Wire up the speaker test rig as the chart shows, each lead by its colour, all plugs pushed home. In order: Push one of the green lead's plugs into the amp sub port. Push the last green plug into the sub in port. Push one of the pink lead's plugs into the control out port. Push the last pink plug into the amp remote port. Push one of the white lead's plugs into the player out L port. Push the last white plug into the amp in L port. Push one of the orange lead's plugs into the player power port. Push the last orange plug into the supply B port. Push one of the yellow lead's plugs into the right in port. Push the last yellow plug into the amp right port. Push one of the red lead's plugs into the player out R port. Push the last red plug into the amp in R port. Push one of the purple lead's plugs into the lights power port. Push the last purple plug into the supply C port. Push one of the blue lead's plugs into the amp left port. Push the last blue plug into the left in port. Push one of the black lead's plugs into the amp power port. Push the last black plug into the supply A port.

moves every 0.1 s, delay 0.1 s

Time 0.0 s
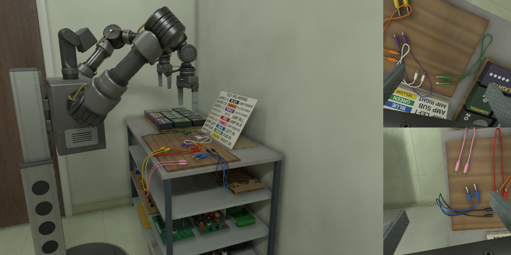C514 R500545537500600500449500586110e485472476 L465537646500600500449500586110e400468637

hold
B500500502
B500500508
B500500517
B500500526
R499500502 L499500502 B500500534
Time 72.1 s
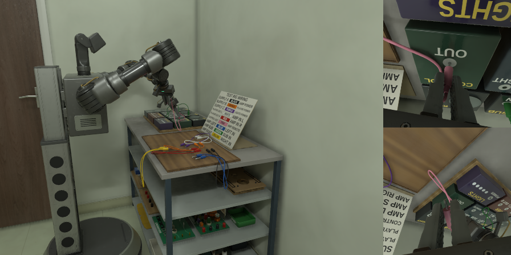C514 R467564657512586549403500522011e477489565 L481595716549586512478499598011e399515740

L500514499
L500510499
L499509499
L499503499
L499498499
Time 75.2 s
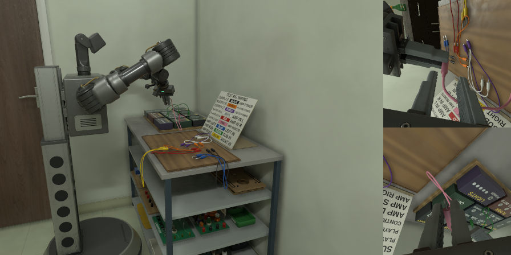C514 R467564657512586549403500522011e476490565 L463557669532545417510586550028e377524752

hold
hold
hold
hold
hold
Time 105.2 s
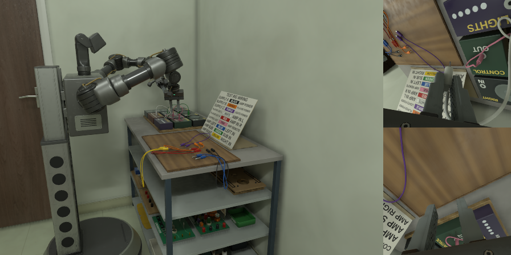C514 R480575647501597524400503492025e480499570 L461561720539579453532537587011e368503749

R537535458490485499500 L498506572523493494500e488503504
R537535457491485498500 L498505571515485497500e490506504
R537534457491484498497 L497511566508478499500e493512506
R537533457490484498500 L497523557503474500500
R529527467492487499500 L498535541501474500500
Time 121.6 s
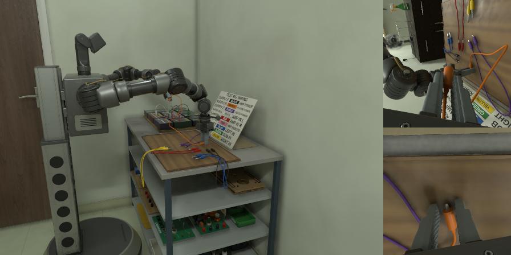C514 R522614622500600500556500417022e485522576 L470557667532543416511587549012e385524749

R500499500
hold
R500499500500500500481
R500500500
hold
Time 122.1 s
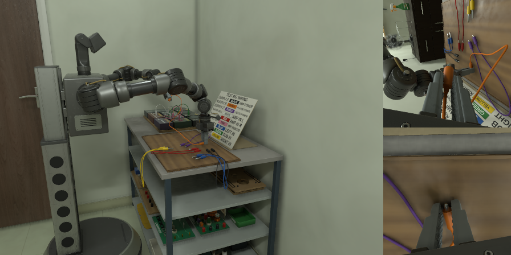C514 R522614622500600500556499417013e485522576 L470557666532543416511587549012e385524749

hold
hold
hold
R499480501501501500500 L491503526510502497500e485483504
R496460504501504500500 L481507553521503493500e470471507
R485451514503515501500 L475506566526504491500e464468507
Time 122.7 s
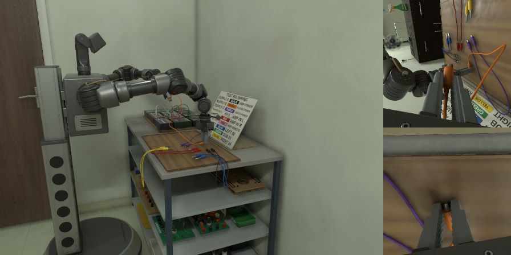C514 R522612622500600500556500417012e485520575 L469558670532547418513584553012e383522749

R471456526506527502500 L474507566527504491500e466471504
R466461533508535503500 L477507567528504491500
R465465536509539504500e497484494 L478507567528504491500
R463466538510540504500e495482498 L478507567528505492500
R461465539510540504500 L477506568527504492500
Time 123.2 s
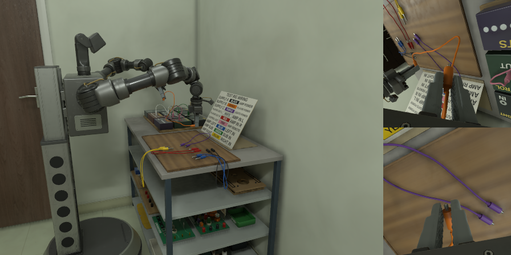C514 R508589635500599511511511401012e483509571 L456561704537575445528548583012e365509751

R461466539510541504500e493485505 L476505568526503492500
R462469538510541505500e491485510 L477505567523500493500
R457476538510541508500e493493513 L478505568519495495500
R452485536511540510500e496503515 L478504567513490497500e473516506
R449491536512540512500e494501516 L477504566507485499500
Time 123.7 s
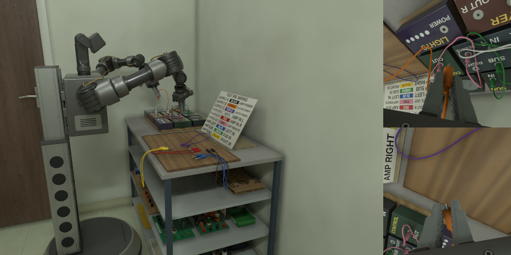C514 R487573654505596527441525423012e480502574 L443564738546586478533506594012e348508752

R448495535512539513500e492500519 L477506564503481500500
R447495536513539513500e491504524 L479516558501478501500
R450494537513539513500e488506530 L482528549500477501500
R469487543513539515500 L490540531500478500500
R488479546513537516500 L496548515501481500500
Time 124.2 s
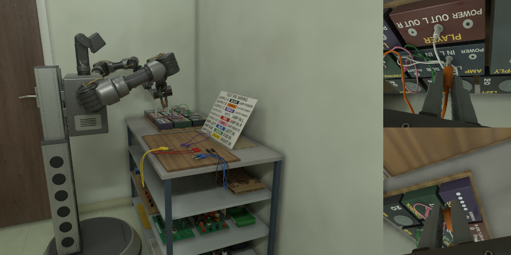C514 R459569672509590542402516486012e474503586 L431571768549587499501501600012e338517754

R499484531509524511500 L499551505501486500500
R501494511504509504500 L500546501500491500500
L500529499500495500500
R501499498501500500500
L499501499
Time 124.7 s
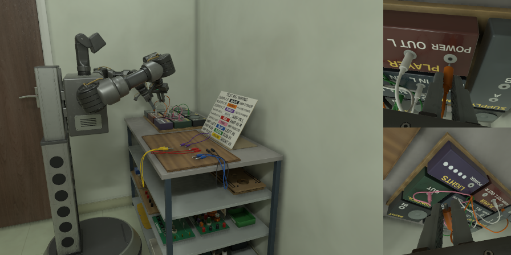C514 R455564685511586549403500522012e470504595 L430593772548587510479500598012e336526756

hold
R500500500
hold
L500501500
L500503501
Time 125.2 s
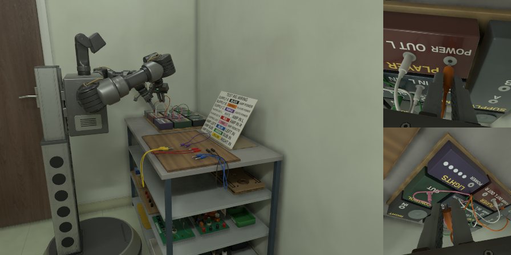C514 R456564685511586550403500522012e470504594 L429594772548587510478500598012e336526756

L500505501501500499500
L500507500
L500511500e500510501
L500516500
L500517501
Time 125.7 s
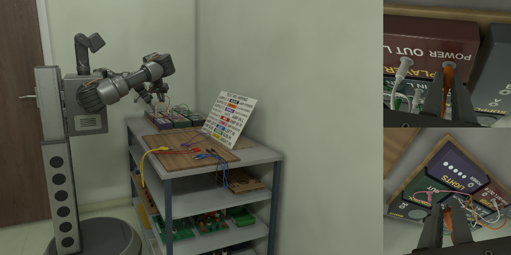C514 R455563685511586550402500522012e470504594 L429596772549586511478499598012e335528756

L500515501
hold
hold
L500508501
L500502501
L500499501
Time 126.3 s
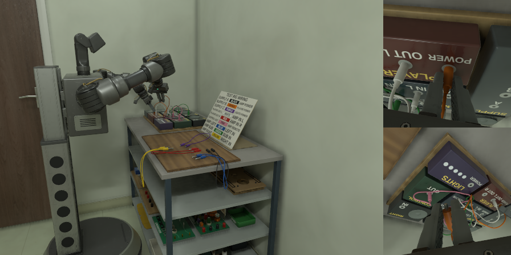C514 R455564685511586550403500522012e470504594 L429597772550586511478499598012e335530756

L500498500
hold
hold
L500505500
L500511500
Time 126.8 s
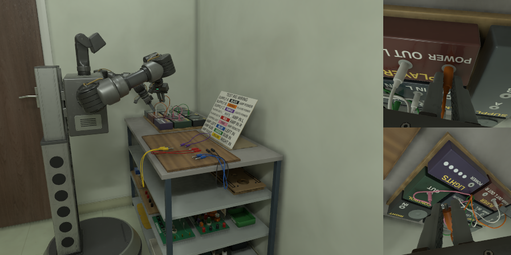C514 R456564685511586550403500522012e470504594 L429597773549587511479500598012e336529756

L500515500
L500517501
hold
hold
L499515501
L499512501
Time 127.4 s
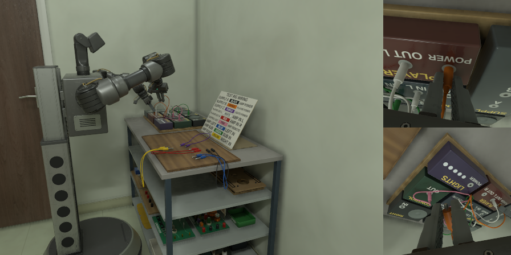C514 R455563684511586550402500522012e470504594 L429597772551585512478499598012e335530756

L500505501
L500499501
L500498500
hold
hold
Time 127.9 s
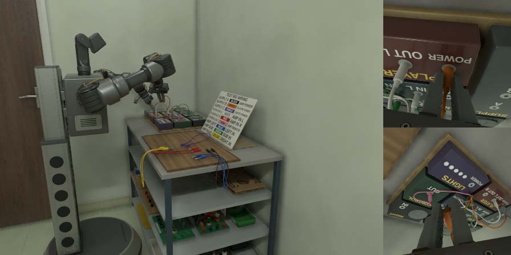C514 R456564685511586550403500522012e470504594 L429597773548587510479500598012e336530756

L500498500500500500510
L500498500500500500509
hold
hold
L494493499
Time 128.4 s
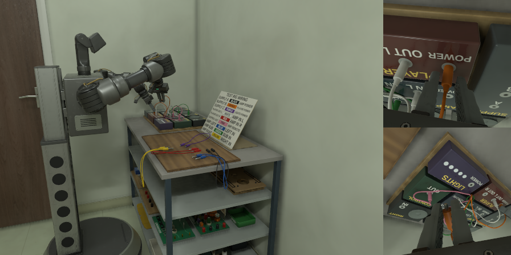C514 R456564685511586550403500522012e470504594 L429597773549587511479500598022e336529756

L486479497
L479467495
L475462495
L475455495500500501504
L477447495
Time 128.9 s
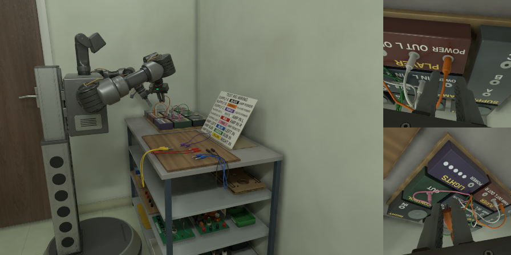C514 R456564685511586550402500522012e470504594 L422585771549587511479500598021e328530755

L483448490497501501507e496484497
L493460482493503501500e500479498
L500468477490504501500e504477498
L505475471487505501500e507475497
L516483459481507501500
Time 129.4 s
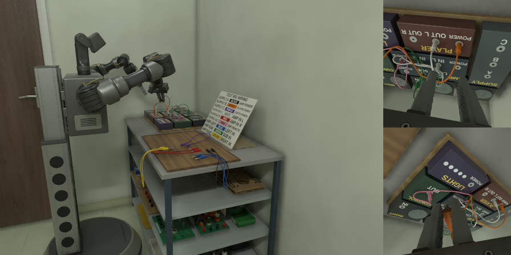C514 R456563685511586550403500522012e470504594 L415562764549587502482508598028e326523753

L527489447475509501500
L533494440472510501500
L534494439471511501500
L533494440471511501500e528494501
L532493440471511500500
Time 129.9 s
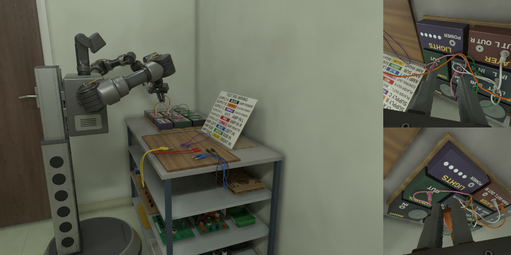C514 R456564685511586550403500522012e470504594 L429556738545579459496548588028e337514753

L532492440470510500500
L531493441471510500500
L528499446477508500500
L524506449484505500500e527517501
L519513452491503499500
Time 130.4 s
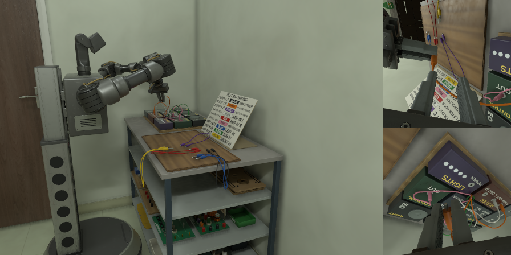C514 R456564685511586550403500522012e470504594 L447554708534550420509583556028e354519755

L514516458496501499500
L508511475
hold
hold
hold
